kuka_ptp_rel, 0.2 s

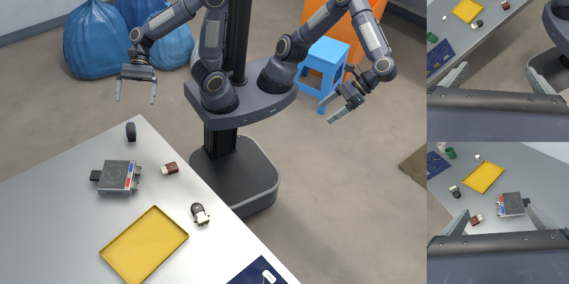R joints 90 -23 -27 127 60 65 62, 101 -514 284, 68 -44 -59, -53 -85 3, 110. L joints -9 27 -2 86 30 76 52, 463 46 297, -15 -73 -67, -83 46 -32, 110. Torso joints 503. Camera 1074 -731 1170, -57 32 -76, 46 89 2

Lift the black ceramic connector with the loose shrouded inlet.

R: PTP_REL {A1 0.01, A2 0.06, A3 -0.05, A4 0.01, A5 -0.02, A6 0.00, A7 -0.09}
R: GRIP(85.0)
L: PTP_REL {A1 -0.02, A2 -0.05, A3 0.00, A4 0.01, A5 -0.01, A6 0.06, A7 0.08}
